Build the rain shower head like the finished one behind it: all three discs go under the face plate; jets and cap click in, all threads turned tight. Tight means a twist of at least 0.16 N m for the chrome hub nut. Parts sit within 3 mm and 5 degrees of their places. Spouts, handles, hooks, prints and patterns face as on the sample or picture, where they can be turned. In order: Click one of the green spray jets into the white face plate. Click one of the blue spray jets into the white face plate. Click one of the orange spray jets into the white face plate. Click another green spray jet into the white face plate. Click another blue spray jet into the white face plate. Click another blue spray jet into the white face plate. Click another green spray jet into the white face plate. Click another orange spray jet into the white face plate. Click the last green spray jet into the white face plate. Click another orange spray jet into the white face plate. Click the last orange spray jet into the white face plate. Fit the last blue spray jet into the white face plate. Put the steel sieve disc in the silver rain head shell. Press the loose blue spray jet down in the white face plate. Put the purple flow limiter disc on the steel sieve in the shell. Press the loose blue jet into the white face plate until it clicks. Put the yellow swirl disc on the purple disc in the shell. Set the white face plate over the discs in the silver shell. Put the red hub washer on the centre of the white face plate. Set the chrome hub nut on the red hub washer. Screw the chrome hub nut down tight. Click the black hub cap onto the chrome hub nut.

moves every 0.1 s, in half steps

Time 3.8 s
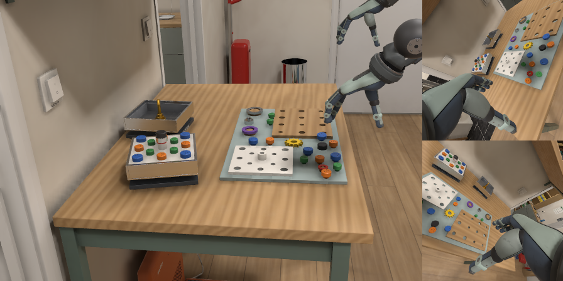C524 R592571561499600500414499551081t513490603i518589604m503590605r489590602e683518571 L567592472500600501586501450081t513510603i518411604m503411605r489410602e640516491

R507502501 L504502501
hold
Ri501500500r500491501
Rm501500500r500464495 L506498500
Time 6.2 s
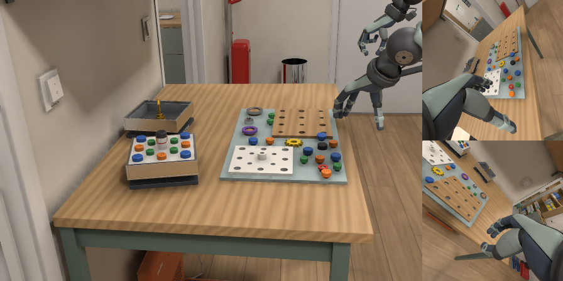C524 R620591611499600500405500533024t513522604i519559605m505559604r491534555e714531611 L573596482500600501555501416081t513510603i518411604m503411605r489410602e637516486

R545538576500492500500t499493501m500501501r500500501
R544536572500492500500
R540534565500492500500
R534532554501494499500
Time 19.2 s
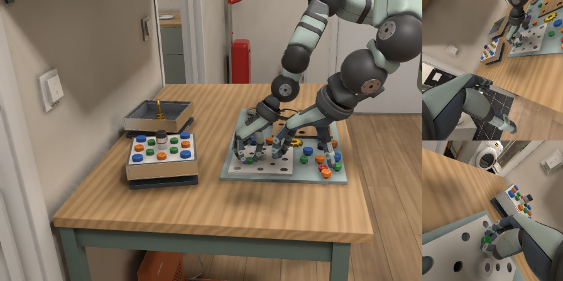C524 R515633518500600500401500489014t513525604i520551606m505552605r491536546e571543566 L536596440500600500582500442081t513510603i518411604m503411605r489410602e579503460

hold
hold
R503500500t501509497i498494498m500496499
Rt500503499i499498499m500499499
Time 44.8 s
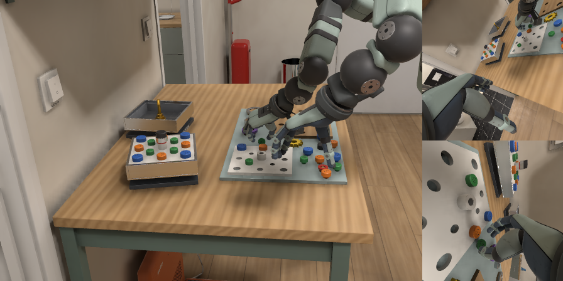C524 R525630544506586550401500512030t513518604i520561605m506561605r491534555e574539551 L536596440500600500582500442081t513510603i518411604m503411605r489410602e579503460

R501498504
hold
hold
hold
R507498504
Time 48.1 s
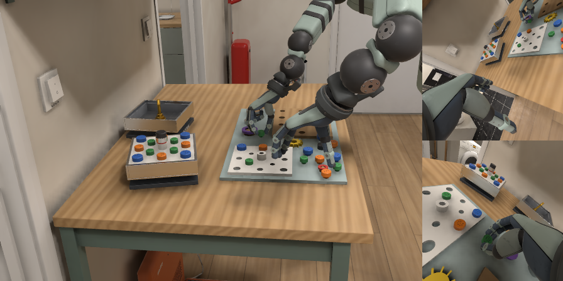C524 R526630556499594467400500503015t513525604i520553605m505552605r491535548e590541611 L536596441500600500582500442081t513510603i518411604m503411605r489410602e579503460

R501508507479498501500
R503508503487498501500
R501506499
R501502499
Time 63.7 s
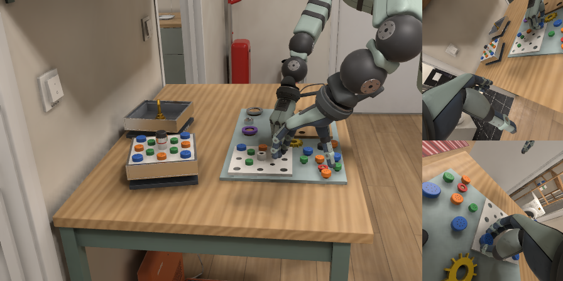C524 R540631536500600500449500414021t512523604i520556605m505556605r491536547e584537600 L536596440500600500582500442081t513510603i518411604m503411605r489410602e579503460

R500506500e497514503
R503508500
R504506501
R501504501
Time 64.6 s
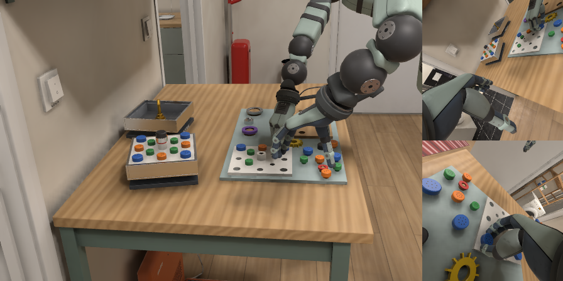C524 R540633536500600500449500414021t512523604i520556605m505556605r491536547e583539600 L536596440500600500582500442081t513510603i518411604m503411605r489410602e579504460

R503500500t500499500i500501500m500501500
hold
Ri500501500m500501500
Rt500499500i500501500m500501500
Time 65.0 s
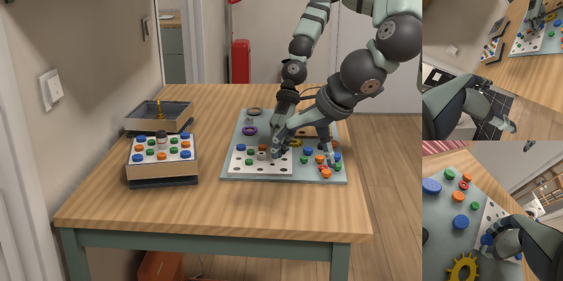C524 R540634536500600500449500414024t512521604i520557605m505557605r491536547e583539600 L536596440500600500582500442081t513510603i518411604m503411605r489410602e579504460

R501496501t500497500i500503500m500503500
R501484501t500494500i500505500m500507500r500499502
R500472500t500495500m500505500r500498505
R493476487i500503500r500498505
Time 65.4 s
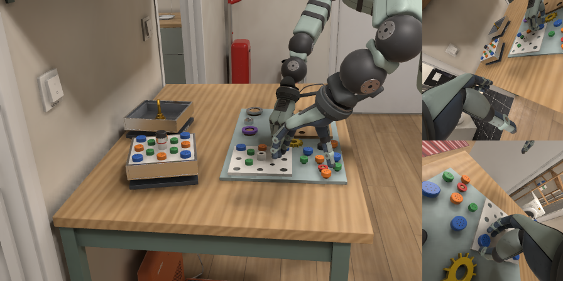C524 R540631536500600500449500414034t512516604i520562605m505563605r491535549e584537601 L536596440500600500582500442081t513510603i518411604m503411605r489410602e579504460

R487488476r500499505
R487500476r500500504
R491510483
R497516492r500500502
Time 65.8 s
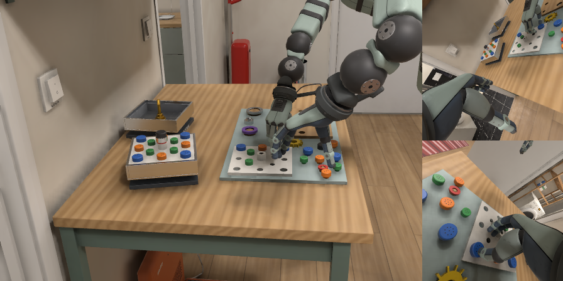C524 R537630531500600500449500414036t512515604i520563605m505563605r491534554e582537597 L536597440500600500582500442081t513510603i518411604m503411605r489410602e579504460

R501518499
R506522503
R504528504t501502500
R504528504t501503501
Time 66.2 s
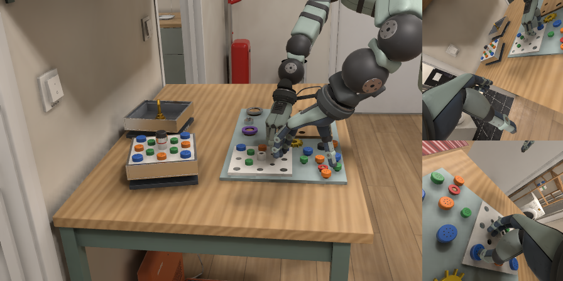C524 R537631531500600500449500414038t511513604i520563605m505563605r491533555e581538595 L537596440499600500582501442081t513510603i518411604m503411605r489410602e579504460

Rt502503501
Rt502504501
Rt502505501
R507524507t502506501
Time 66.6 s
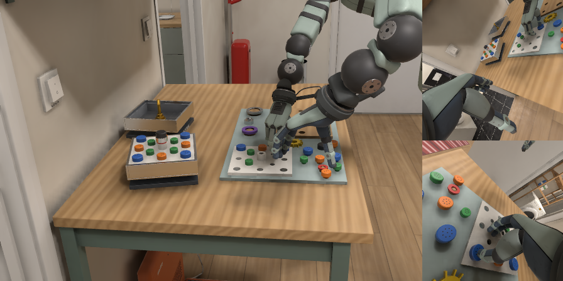C524 R536631531500600501449501414038t512513605i520563605m505563605r491533555e580538595 L537596440500600500582501442081t513510603i518411604m503411605r489410602e578504460

R507510507
R508494506t502506500
R523486497t503504500
R540482489t501501500
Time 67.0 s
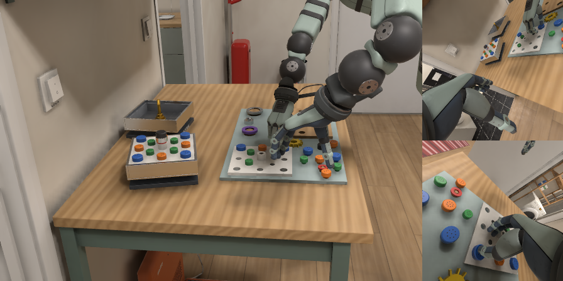C524 R539630530501600501449501414032t514518605i520563605m505563605r491533555e582536596 L536597441500600500582500442081t513510603i518411604m503411605r489410602e579504460

R559482483t499498500
R572486479t499497500e508488508
R582492474e504492504
R583496473
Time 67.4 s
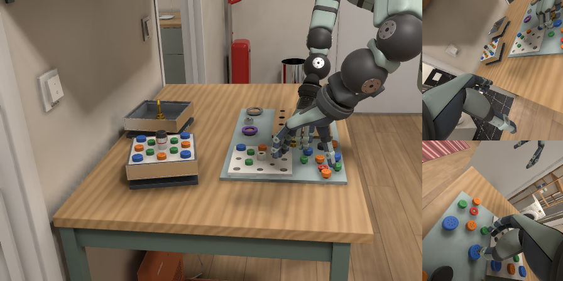C524 R553627526500600500449500414035t513516605i520563605m505563605r491533555e584533597 L536596440500600500582500442081t513510603i518411604m503411605r489410602e579503460

R578500476
R572502479
R559506483
R545508486
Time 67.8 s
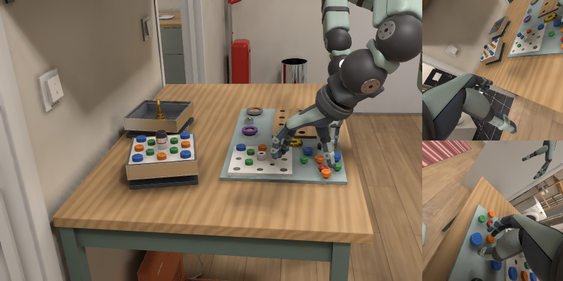C524 R569628521500600500449500414035t513516605i520563605m505563605r491533555e583532594 L536596440500600500582500442081t513510603i518411604m503411605r489410602e579503460

R524508493
R510508499
hold
hold
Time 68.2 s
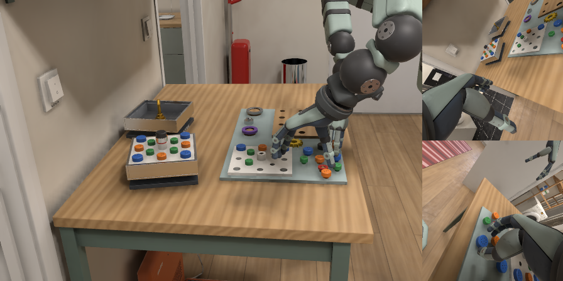C524 R571630520500600500449500414035t513516605i520563605m505563605r491533555e581533593 L536596440500600500582500442081t513510603i518411604m503411605r489410602e579503460

hold
R500512500
R500524500t500503500i500498500m500498500
R500522500t500506500i500495500m500495500
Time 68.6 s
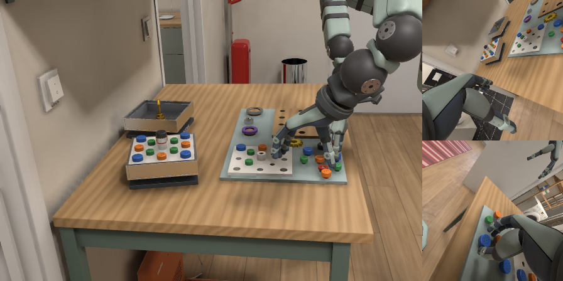C524 R571632520500600500449500414034t513516605i520563605m505563605r491533555e580535593 L536596440500600500582500442081t513510603i518411604m503411605r489410602e579503460

R501512501t500506500m500495500
Rt500506500i500495500m500495500
Rt500505500i500495500m500495500
Rt500501500i500499500m500499500
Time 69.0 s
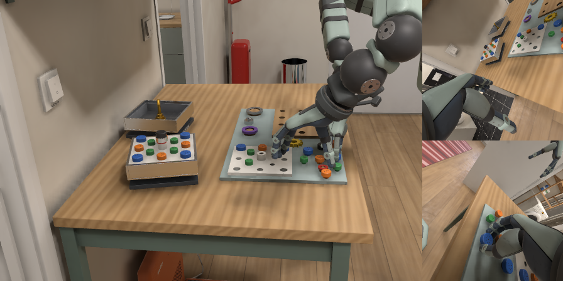C524 R571634520500600500449500414022t513522605i520557606m505557606r491533555e580537593 L536596440500600500582500442081t513510603i518411604m503411605r489410602e579503460

R501496501t500506498i499498499m500498499r500500499
R500488500t501511497i499496499m500496498r500500498
R497478497t501513496i499494499m500494498r500500497
R482472493
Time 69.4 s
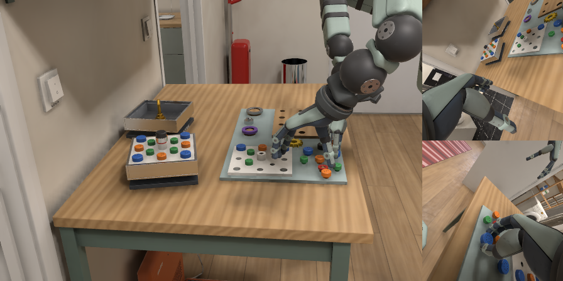C524 R570631519500600500449500414020t513524604i520557606m505557605r491534553e580534593 L536596440500600500582500442081t513510603i518411604m503411605r489410602e579503460

R462468487t500513496i499493498m500493497r500500498
R441472477t500512497r500500498e499488482
R422478470m500493498r500500498e491500475
R412488469
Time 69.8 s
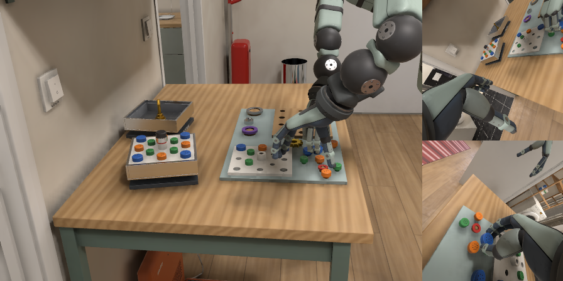C524 R555626514500600500449500414020t513523604i520556605m505556605r491534551e580531589 L536597440500600500582500442081t513510603i518411604m503411605r489410602e579504460

R411494468m500494498r500501498
R422502470
R436506476
R452514483t501513496r500501498
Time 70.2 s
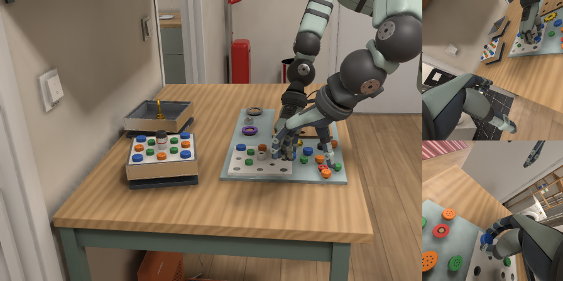C524 R540626509501600500449501414020t513523605i520556605m505556605r491535549e576535580 L536597440500600500582500442081t513510603i518411604m503411605r489410602e579504460

R466518489
R484518496
R497514500
R501508501
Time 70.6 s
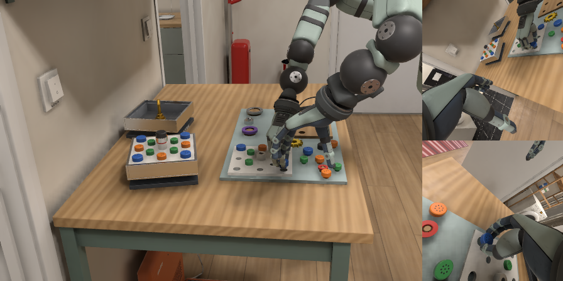C524 R535630507501600500449500414020t513524604i520557605m505556605r491535547e574538577 L536597440500600500582500442081t513510603i518411604m503411605r489410602e579504460

R501504501
hold
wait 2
R504500501
R506502500
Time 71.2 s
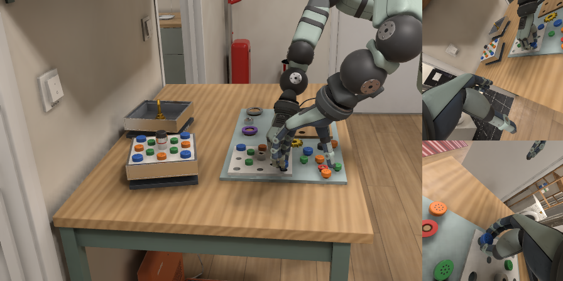C524 R535631507500600500449500414020t513524604i520557605m505556605r491535547e574539577 L536596440500600500582500442081t513510603i518411604m503411605r489410602e579504460

R504506501
R504508501
R503506503
R503506503
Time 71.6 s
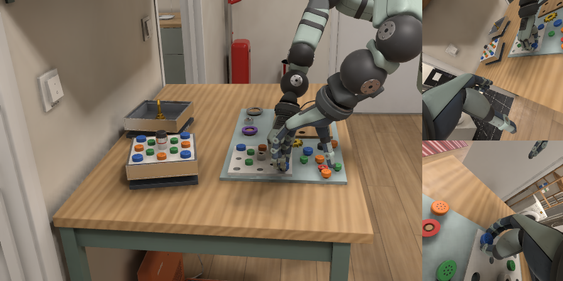C524 R535632507500600500449500414020t513524604i520556605m505556605r491535547e574540577 L536596440500600500582500442081t513510603i518411604m503411605r489410602e579504460

hold
hold
hold
R501500501t501507498i500497499m500497499
Rt500499500i500499500m500499500
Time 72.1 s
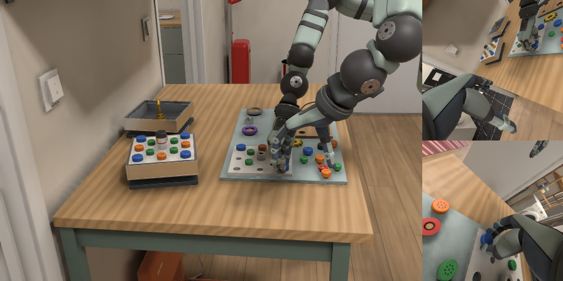C524 R535633507500600500449500414021t513523604i520557605m505556605r491535547e574541577 L536596440500600500582500442081t513510603i518411604m503411605r489410602e579504460

Ri500501500m500501500
hold
Rt500500499i500501500m500501500
R503496500t500499500i500502500m500501500
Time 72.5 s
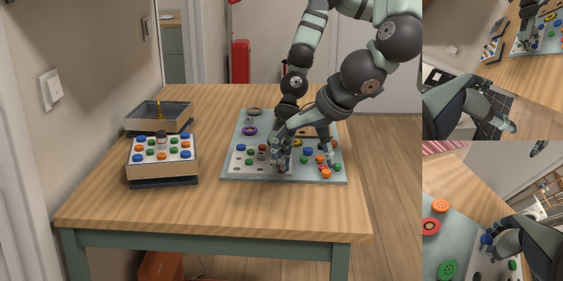C524 R535633507500600500449500414024t513521604i520558605m505558605r491535547e573541577 L536596440500600500582500442081t513510603i518411604m503411605r489410602e579504460

R503484500t500495500i500505500m500505500
R501472499t500494500i500506500m500506500r500499504
R494476489i500503500
R489486477m500502500r500499505
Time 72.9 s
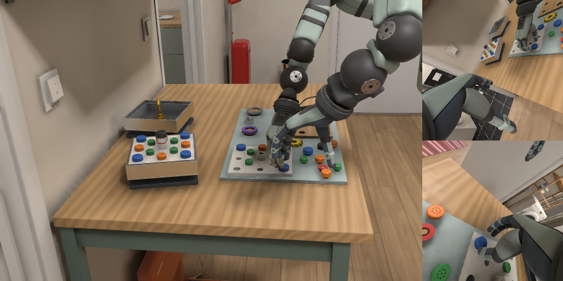C524 R534629505500600500449500414035t513516604i520563605m505563605r491534551e574538576 L536596440500600500582500442081t513510603i518411604m503411605r489410602e579504460

R487500476r500499505
R493510484
R499516493r500500502
R500518500
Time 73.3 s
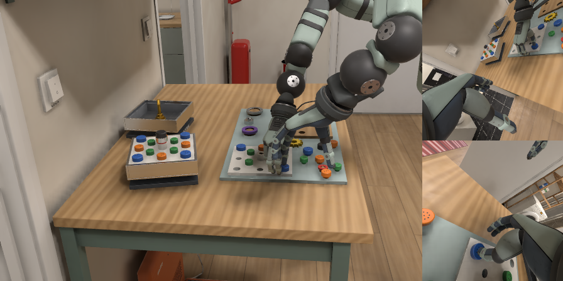C524 R532631502500600500449500414037t513514604i520563605m505564605r491534555e573540572 L536597440500600500582500442081t513510603i518411604m503411605r489410602e579504460

R503520503
R503526503
R503526503t500502501
hold
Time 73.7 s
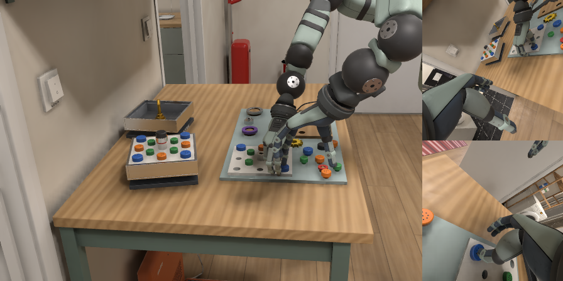C524 R532631501500600500449501414038t512513604i520563605m505564605r491534555e572541571 L537596440499600500582501442081t513510603i518411604m503411605r489410602e579504460

hold
Rt500504501
R506522506t500505501
R506508506e497514514
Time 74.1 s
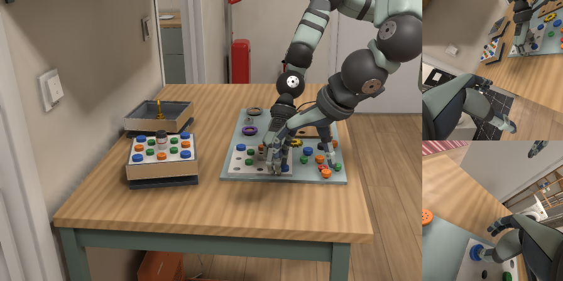C524 R532631501501600501449501414038t512513605i520563605m505564605r491534555e573541571 L536596440500600500582501442081t513510603i518411604m503411605r489410602e579504460

R507494507t500505501e501500518
R521484507497496503500
R542480506497492503500t500504500i500498500m500498500
R564482507499488501500t500504499i500499500m500499500
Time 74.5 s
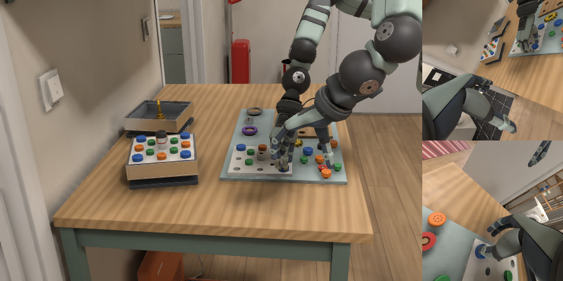C524 R538629502500600500452501412031t513519605i520562605m505563605r491534555e574538574 L536597440500600500582500442081t513510603i518411604m503411605r489410602e579503460

R578486510499484501500t500501499i500497500m500497500
R586492513500484500500
R591496514500484500500t500498500
R583500513499484499500e509494525
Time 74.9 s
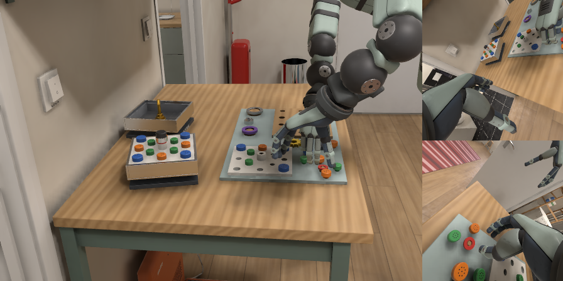C524 R556627505500600500463500407028t513519605i520560605m505560605r491534555e577533579 L536596440500600500582500442081t513510603i518411604m503411605r489410602e579503460

R575502510499484499500e506500523
R562506508500486500500e501504513
R547510507500490500500
R527510504500494500500
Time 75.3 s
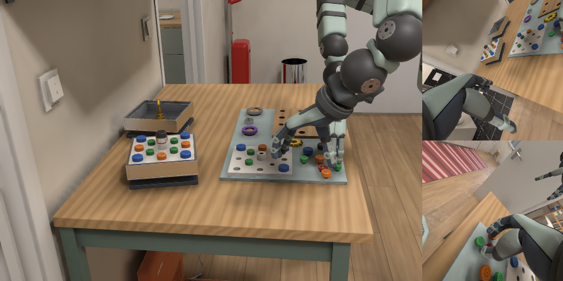C524 R568629506500600500472500404029t513519605i520560605m505560605r491534555e577533582 L536596440500600500582500442081t513510603i518411604m503411605r489410602e579503460

R510508501
hold
hold
hold
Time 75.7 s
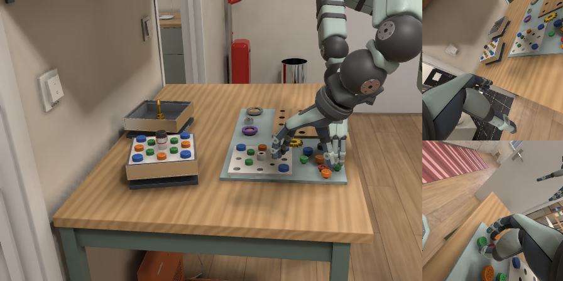C524 R569630506500600500472500404029t513519605i520560605m505560605r491534555e577534582 L536596440500600500582500442081t513510603i518411604m503411605r489410602e579503460

R500512500
R500524500t500502500i500499500m500498500
R501522501t500505500i500495500m500495500
R501510501500500500500t500505500m500495500
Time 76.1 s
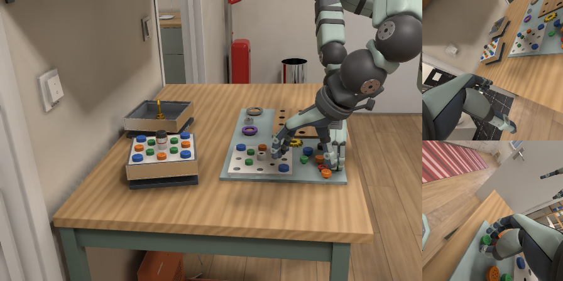C524 R568633506500600500472500404025t513521605i520558605m505558605r491534555e576537581 L536596440500600500582500442081t513510603i518411604m503411605r489410602e579503460

Rt500505500i500495500m500495500
Rt500501500i499500500m500499500
Rt500506499i499497500m500497499
Rt501510497i499495499m500495498r500500498
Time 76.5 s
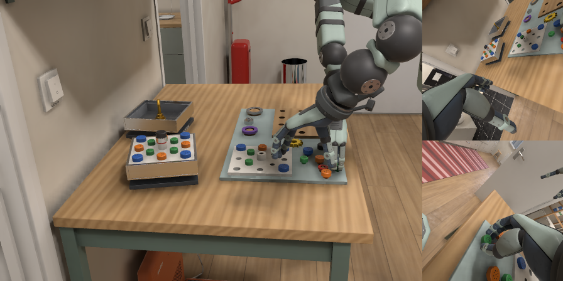C524 R568634506500600500472500404017t513525605i520555605m505554605r491534555e575537581 L536596440500600500582500442081t513510603i518411604m503411605r489410602e579503460

R501490501500498500500t501513496i499493498m500494498
R499480504m500494498r500500497
R486474511500496500500i499493498m500494498
R470472521500494500500r500500498
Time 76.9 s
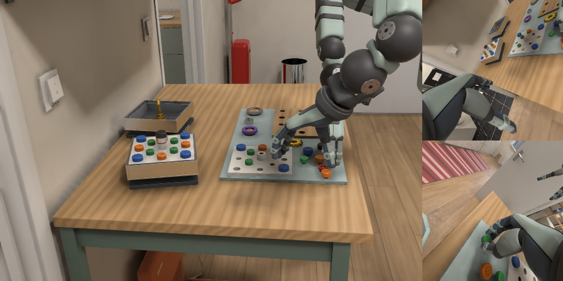C524 R566630507500600500475500403014t513527604i520554605m505553605r491534552e577534583 L536596440500600500582500442081t513510603i518411604m503411605r489410602e579503460

R452476534500494500500r500500498
R438482543500494500500r500500498
R431488547500494500500
R427492551500496500500r500501498
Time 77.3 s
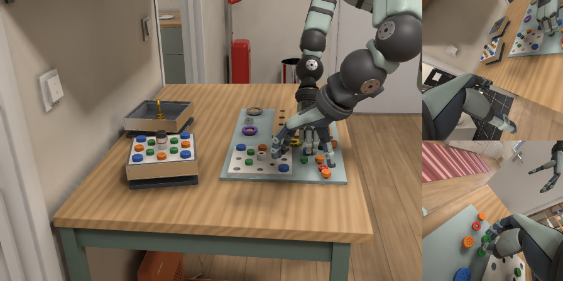C524 R554626515500600500479500402014t513526604i520554605m505553605r491534550e580532588 L536596440500600500582500442081t513510603i518411604m503411605r489410602e579503460

R427498551500496500500
R431502547500494500500e497520511
R439504541500494500500r500501498e494522506
R448506535500496500500e493522501
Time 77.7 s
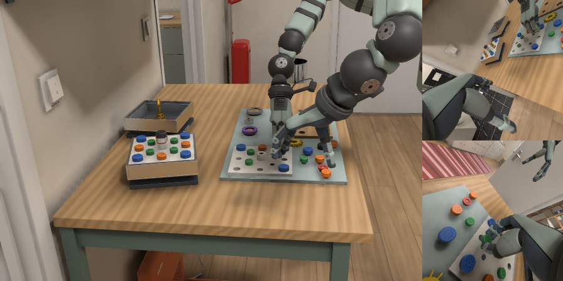C524 R537627526501600500483500401014t513526604i520554605m505553605r491535548e579536591 L536596440500600500582500442081t513510603i518411604m503411605r489410602e579503460

R460508528500496503500
R473512521501496501500
R486512511500498500500
R497512503
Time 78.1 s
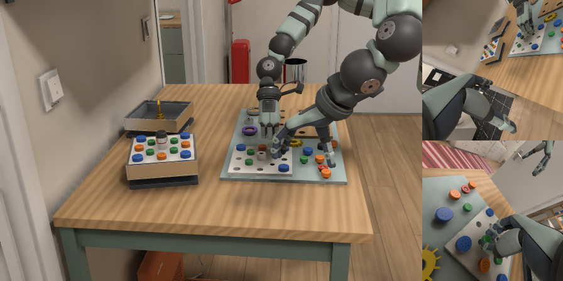C524 R532629530500600500485500401014t513526604i520554605m505553605r491536547e578539590 L536596440500600500582500442081t513510603i518411604m503411605r489410602e579503460

R503508500
R503504500
R503502500
R503502500
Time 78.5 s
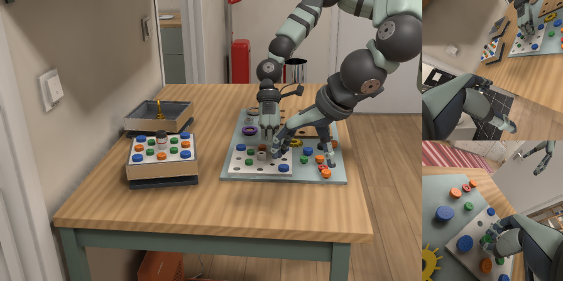C524 R532631530500600500485500401014t513526604i520554605m505553605r491536547e578540590 L536596440500600500582500442081t513510603i518411604m503411605r489410602e579503460

hold
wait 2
R501500501
R501502501
R501506501
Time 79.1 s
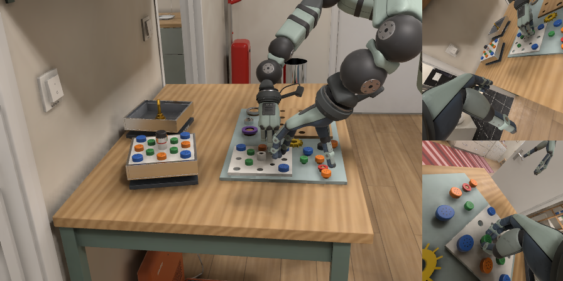C524 R531631530500600500485500401014t513526604i520554605m505553605r491536547e577541590 L536596440500600500582500442081t513510603i518411604m503411605r489410602e579503460

R501506501
R501506501
R503506500
R503504500
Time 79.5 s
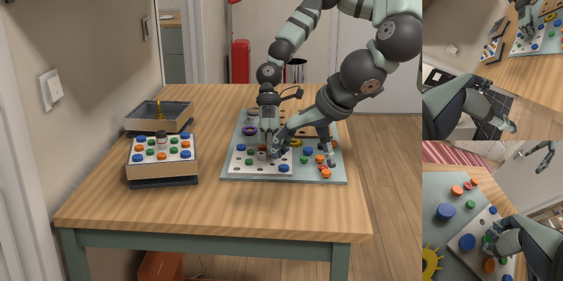C524 R531633530500600500485500401014t513526604i520553605m505553605r491536547e577542590 L536596440500600500582500442081t513510603i518411604m503411605r489410602e579503460

hold
hold
R501500501t500509498i500495499m500496499r500501500
Rt500503499i500498499m500499499r500501500
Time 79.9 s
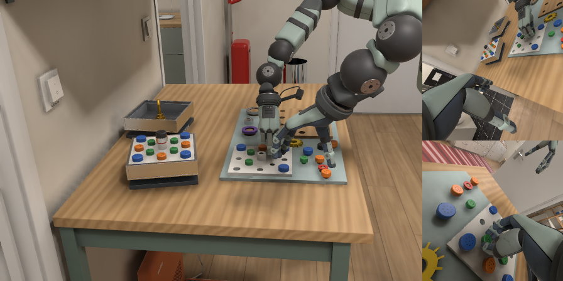C524 R531633530500600500485500401015t513526604i520553605m505553605r491536547e577542590 L536596440500600500582500442081t513510603i518411604m503411605r489410602e579503460

Rt500499500i500501500m500501500r500499500
Rr500499500
Ri499501500m500501500
R503498500t500499500i500501500m500501500
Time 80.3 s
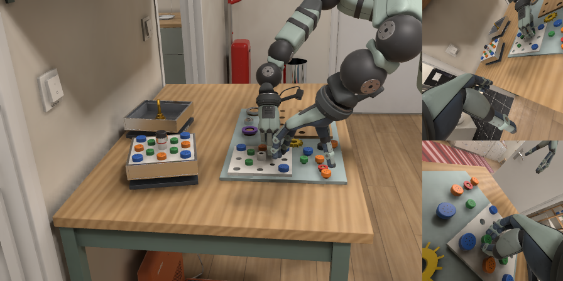C524 R531633530500600500485500401018t513525604i520555605m505555605r491535547e577542590 L536596440500600500582500442081t513510603i518411604m503411605r489410602e579503460

R503486500t500497500i500503500m500503500
R501474499t500494500i500505500m500505500r500499502
R500476489t500495500i500504500r500499504
R500488477r500500506
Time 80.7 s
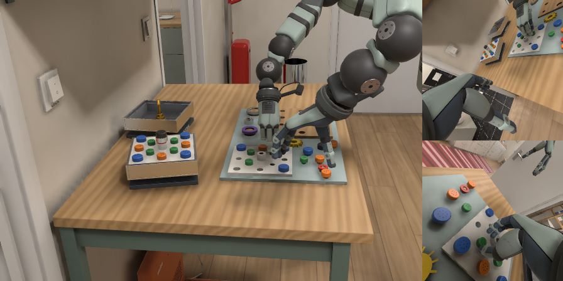C524 R531630528500600500485500401027t512519604i520560605m505559605r491534550e577540589 L536596440500600500582500442081t513510603i518411604m503411605r489410602e579503460

R499500476r500499505
R500510483r500499504
R501516493
R503518500r500500502
